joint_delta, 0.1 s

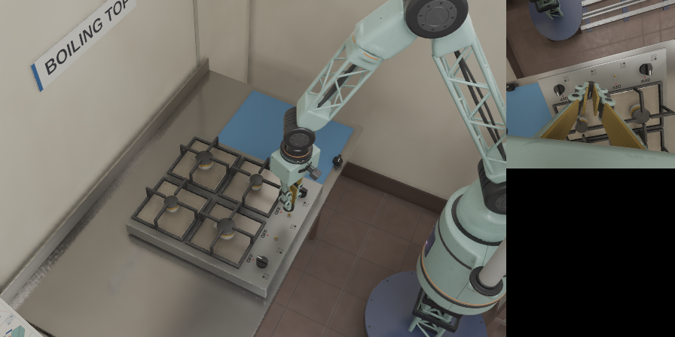R joints -21 29 127 -3 24 -134, 581 203 984, 0 -2 -100, 37 93 -2, 10. Torso joints 161. Camera 269 1171 2376, 26 -57 -78, -89 -45 3

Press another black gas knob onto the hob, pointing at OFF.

R458507473535517360490
